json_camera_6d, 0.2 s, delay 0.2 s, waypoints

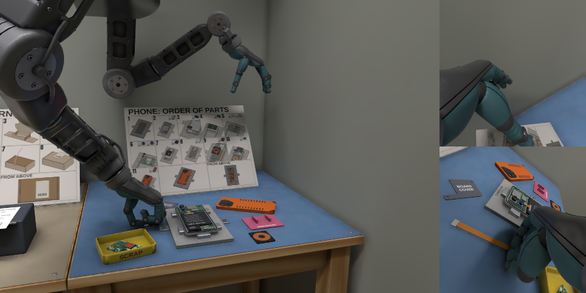R -181 202 857, -1 98 20, 98 -3 22, 0, tips 18 35 107, 19 57 109, 6 44 74, -10 40 66. L 99 -181 1092, -1 98 20, -95 5 -30, 96, tips 15 12 123, 21 -106 124, 4 -106 125, -13 -107 122. Base. Camera 368, 1 -98 -20
{"right": {"position": [-0.181, 0.202, 0.857], "rotation": [-0.219, -0.196, 0.956, 0.976, -0.033, 0.217], "gripper": 0.000, "thumb": [0.018, 0.035, 0.107], "index": [0.019, 0.057, 0.109], "middle": [0.006, 0.044, 0.074], "ring": [-0.010, 0.040, 0.066]}, "left": {"position": [0.099, -0.181, 1.092], "rotation": [0.299, 0.193, -0.935, -0.954, 0.051, -0.295], "gripper": 0.096, "thumb": [0.015, 0.012, 0.123], "index": [0.021, -0.106, 0.124], "middle": [0.004, -0.106, 0.125], "ring": [-0.013, -0.107, 0.122]}, "base": [0.000, 0.000, 0.000]}

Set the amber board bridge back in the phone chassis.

{"right": {"position": [-0.181, 0.199, 0.856], "rotation": [-0.209, -0.197, 0.958, 0.978, -0.029, 0.208], "gripper": 0.000, "thumb": [0.018, 0.038, 0.104], "index": [0.020, 0.051, 0.106], "middle": [0.006, 0.044, 0.070], "ring": [-0.010, 0.040, 0.062]}, "left": {"position": [0.099, -0.180, 1.091], "rotation": [0.299, 0.193, -0.934, -0.954, 0.051, -0.295], "gripper": 0.096, "thumb": [0.015, 0.012, 0.123], "index": [0.021, -0.106, 0.124], "middle": [0.004, -0.106, 0.125], "ring": [-0.013, -0.107, 0.122]}, "base": [0.000, 0.000, 0.000]}
